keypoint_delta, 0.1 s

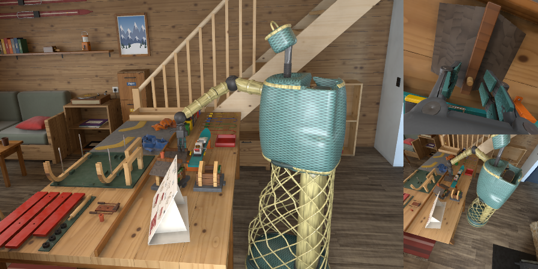R -181 871 2282, 0 100 1, 14 -1 99, 52. Base. Camera 951, -1 32 95, 100 4 0

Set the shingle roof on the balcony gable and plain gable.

R500500500504500537495501461 B500500500
